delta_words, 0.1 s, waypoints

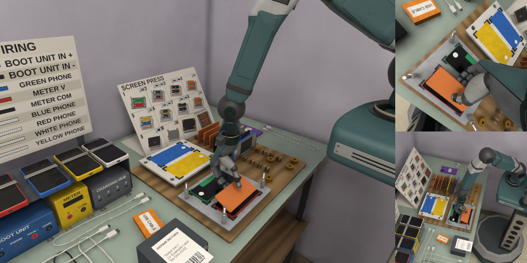R 108 496 613, 45 80 -41, -59 60 54, 28, tips 15 25 124, 24 68 125, 7 69 125. Base. Camera 563, 0 46 89, 100 -1 0

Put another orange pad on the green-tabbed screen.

R left 1 down 6 away 2 tipaway 1 cw 1 tipleft 4 open 1t500499500i500500500m500501500 B500500500
